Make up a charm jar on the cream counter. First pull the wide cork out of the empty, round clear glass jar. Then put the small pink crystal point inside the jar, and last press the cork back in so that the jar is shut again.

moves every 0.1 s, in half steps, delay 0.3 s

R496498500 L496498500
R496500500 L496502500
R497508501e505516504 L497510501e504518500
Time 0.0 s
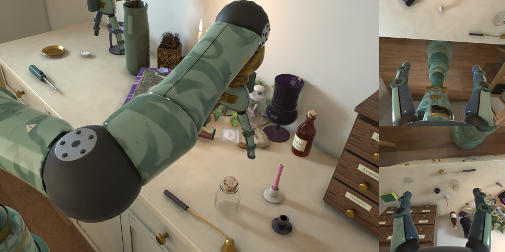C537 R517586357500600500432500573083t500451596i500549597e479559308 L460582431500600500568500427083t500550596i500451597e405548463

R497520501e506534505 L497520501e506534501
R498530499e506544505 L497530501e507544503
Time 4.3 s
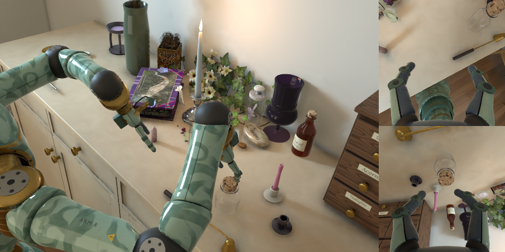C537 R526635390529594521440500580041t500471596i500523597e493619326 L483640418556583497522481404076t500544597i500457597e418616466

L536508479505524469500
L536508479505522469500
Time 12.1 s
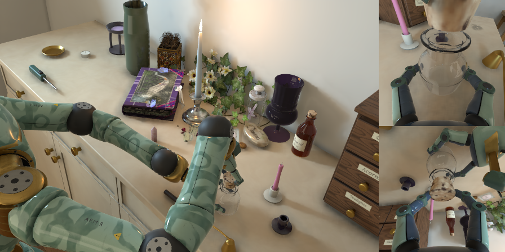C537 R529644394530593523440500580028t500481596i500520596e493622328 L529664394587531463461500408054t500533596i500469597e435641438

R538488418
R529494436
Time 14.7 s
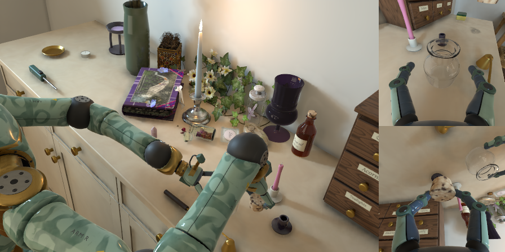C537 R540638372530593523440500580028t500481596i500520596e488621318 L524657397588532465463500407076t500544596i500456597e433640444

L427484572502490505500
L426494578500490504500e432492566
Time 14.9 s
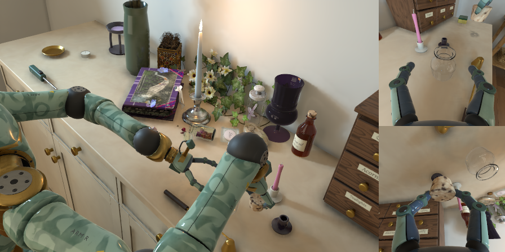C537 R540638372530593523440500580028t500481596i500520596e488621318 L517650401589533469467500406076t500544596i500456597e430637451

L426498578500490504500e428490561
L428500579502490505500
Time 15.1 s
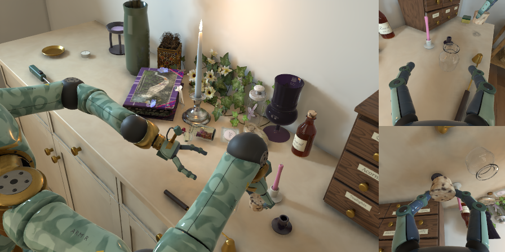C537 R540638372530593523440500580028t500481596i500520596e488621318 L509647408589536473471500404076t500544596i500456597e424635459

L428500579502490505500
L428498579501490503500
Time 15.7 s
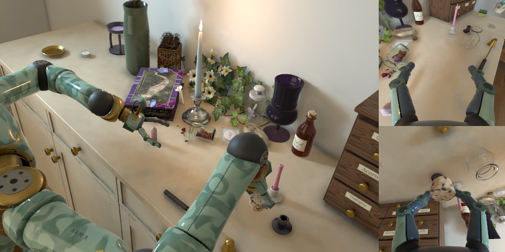C537 R540638372530593523440500580028t500481596i500520596e488621318 L486647435590540483482499402076t500544596i500456597e399633478

L441526565500490504500
L457536546500492504500
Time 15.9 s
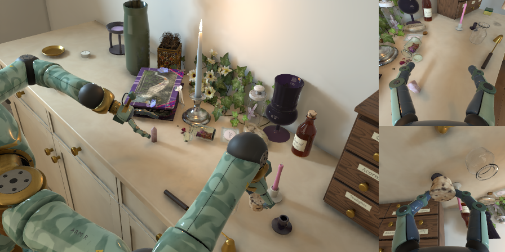C537 R540638372530593523440500580028t500481596i500520596e488621318 L479647444590542487486499401076t500544596i500456597e388631481

L477538520501494503500
L494530504
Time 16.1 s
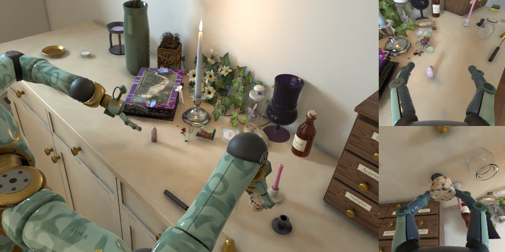C537 R540638372530593523440500580028t500481596i500520596e488621318 L472648452590544491490500401076t500544596i500456597e378629483

L497514501500498500500
L498502499
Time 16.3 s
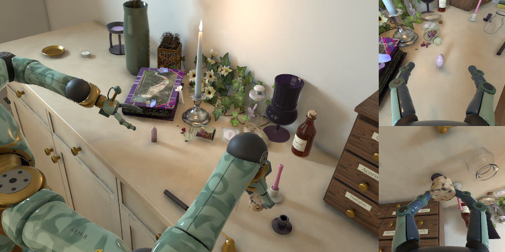C537 R540638372530593523440500580028t500481596i500520596e488621318 L468653456589545493493500400076t500544596i500456597e372630483

hold
hold
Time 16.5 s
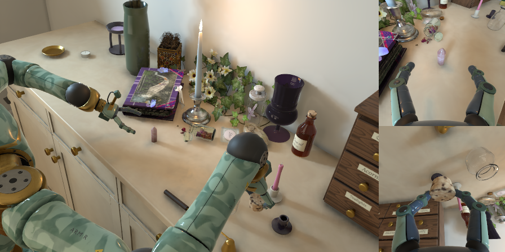C537 R540638372530593523440500580028t500481596i500520596e488621318 L468656456589545494494500400076t500544596i500456597e371633482

hold
hold
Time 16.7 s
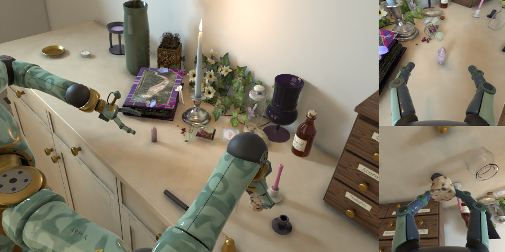C537 R540638372530593523440500580028t500481596i500520596e488621318 L468656456589545495494500400076t500544596i500456597e371633482

L500498500
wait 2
L498498499
hold
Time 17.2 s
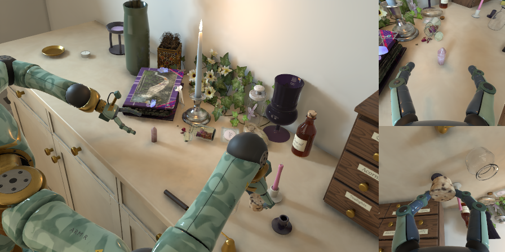C537 R540638372530593523440500580028t500481596i500520596e488621318 L468656456589545495494500400076t500544596i500456597e371633482

Lt500495500i500505499
L499500502500508500500t500488500i500511499
L503502503500516500500i500511499
L506502505499526502500t500491500i500512500
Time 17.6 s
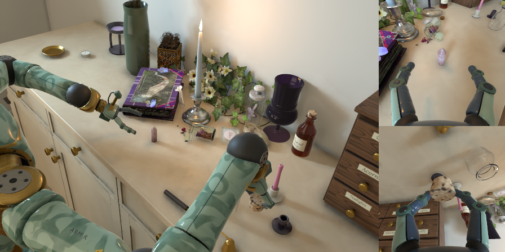C537 R540638372530593523440500580028t500481596i500520596e488621318 L468656456589545495494500400076t500544596i500456597e371633482

L508504506499532502500t500495500i500506500
L506502505500530500500t500496500i500506500
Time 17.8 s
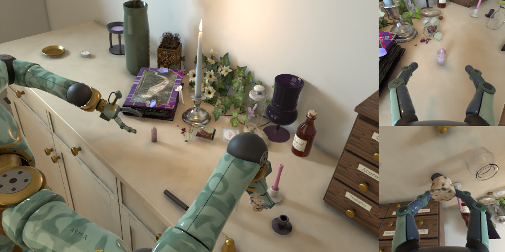C537 R540638372530593523440500580028t500481596i500520596e488621318 L468656456589545491490500401062t500536596i500463597e371632482

L506502507503522499500t500496500i500505500
L507502510503516499500t500503500e518476499
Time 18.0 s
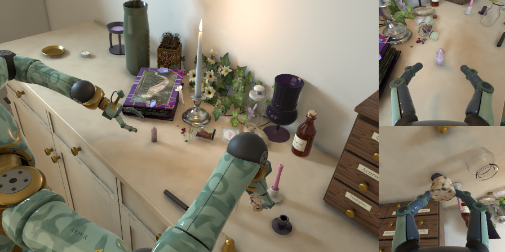C537 R540638372530593523440500580028t500481596i500520596e488621318 L469656457587546481479499402051t500531596i500469596e372629483

Rt500531482i500458467e501496503 L518506499498514499500t500494500i500517497e529502500
L535514490498510499500t500497500i500501500e547514498
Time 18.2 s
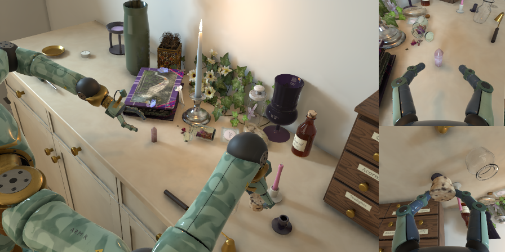C537 R540638372530593523440500580028t500481596i500520596e488621318 L471657458584546471468500405045t500528596i500473596e375620483

L540518485e548514496
L531516486
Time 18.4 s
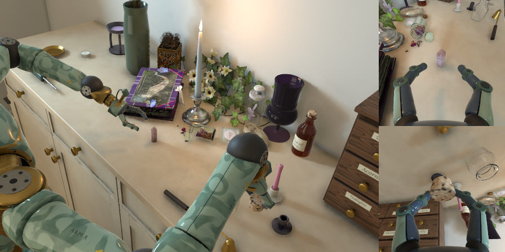C537 R540638372530593523440500580028t500481596i500520596e488621318 L472657459583546468464500407044t500529596i500475596e376619483

L518510491
L505504494
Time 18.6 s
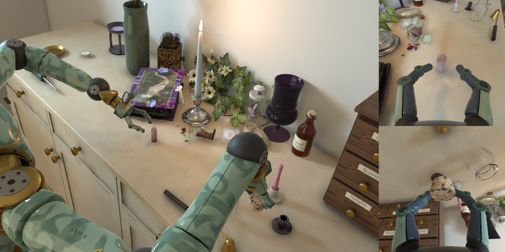C537 R540638372530593523440500580028t500481596i500520596e488620317 L476660457582546465461500408034t500525596i500481596e380620483

hold
L496498498
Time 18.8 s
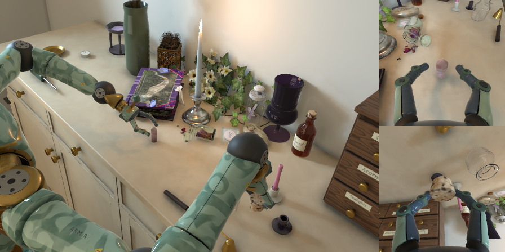C537 R540638372530593523440500580028t500481596i500520596e488620317 L480661456582546465461500408039t500525596i500476596e386621482

hold
Lt500495500i500505500
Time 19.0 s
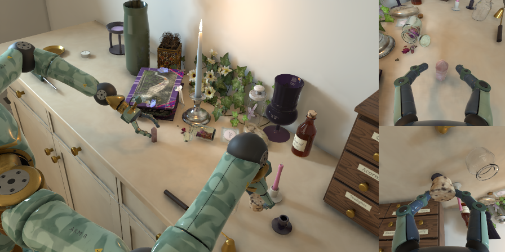C537 R540638372530593523440500580028t500481596i500520596e488620317 L480662456582546465461500408039t500525596i500476596e386621482

hold
Lt500495500
Lt500495500i500505500
Lt500495500i500505500
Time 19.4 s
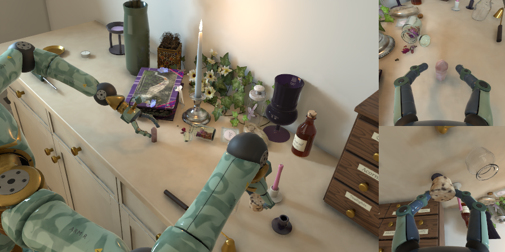C537 R540638372530593523440500580028t500481596i500520596e488620317 L480662456582546465461500408038t500524596i500476597e386621482

Lt500495500
Lt500495500i500505500
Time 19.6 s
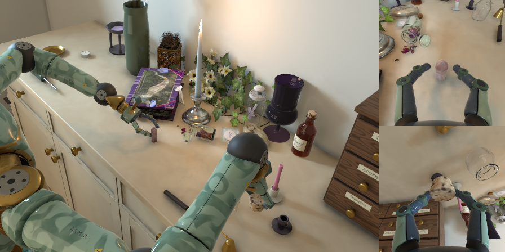C537 R540638372530593523440500580028t500481596i500520596e488620317 L480662456582546465461500408030t500520596i500480597e386621482

Lt500495500i500504500
Lt500495500i500504500
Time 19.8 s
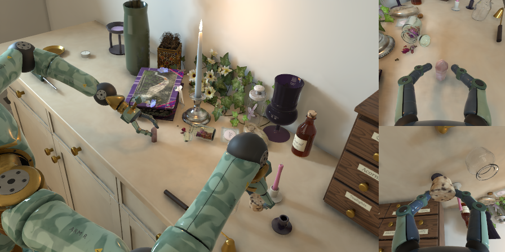C537 R540638372530593523440500580028t500481596i500520596e488620317 L480662456582546465461500408023t500517596i500483597e386621482

Lt500495500i500505500
Lt500498499i500504499
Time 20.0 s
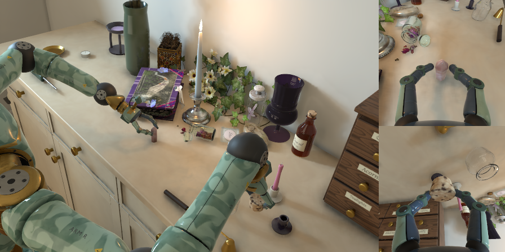C537 R540638372530593523440500580028t500481596i500520596e488620317 L480662456582546465461500408020t500515596i500484597e386621482

Lt500494497i500511496
Lt500490495i500515493
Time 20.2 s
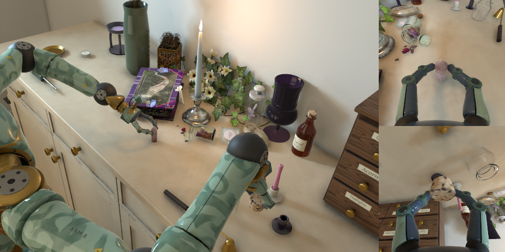C537 R540638372530593523440500580028t500481596i500520596e488620317 L480662456582546465461500408016t500512597i500486597e386621482

hold
Lt500490496i500514494
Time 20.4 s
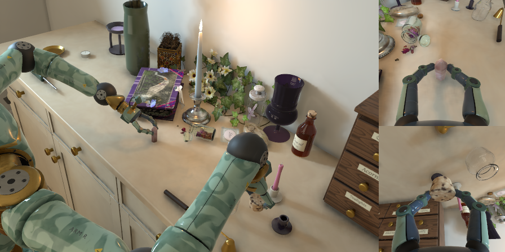C537 R540638372530593523440500580028t500481596i500520596e488620317 L480662456582546465461500408015t500512597i500486597e386621482

hold
hold
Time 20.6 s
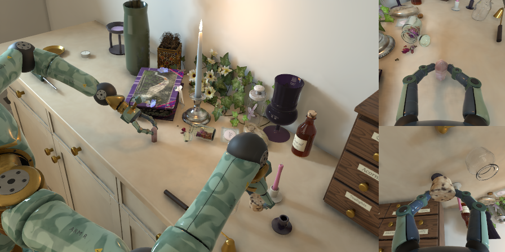C537 R540638372530593523440500580028t500481596i500520596e488620317 L480662456582546465461500408013t500511596i500487596e386621482

hold
L499488497
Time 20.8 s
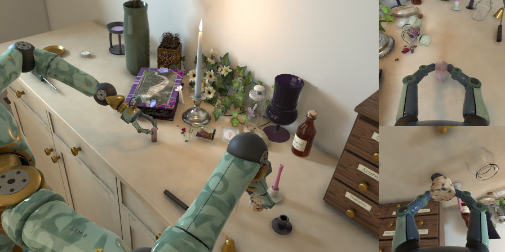C537 R540638372530593523440500580028t500481596i500520596e488620317 L480662456582546465461500408013t500511596i500488596e386621482

L501472494
L512456479
L529446461
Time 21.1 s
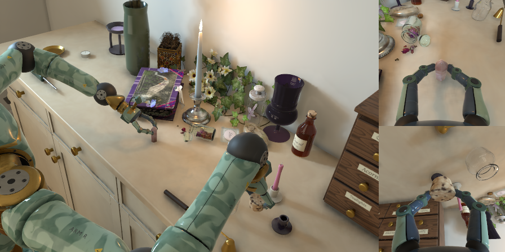C537 R540638372530593523440500580028t500481596i500520596e488620317 L480661456582546465461500408013t500511596i500488596e386621482

L540440446
L546436438
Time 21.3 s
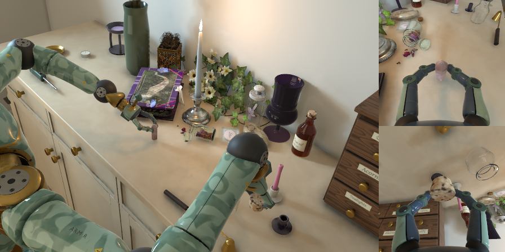C537 R540638372530593523440500580028t500481596i500520596e488620317 L481656454582546465461500408013t500511596i500488596e388615481

L550438431
L554448426
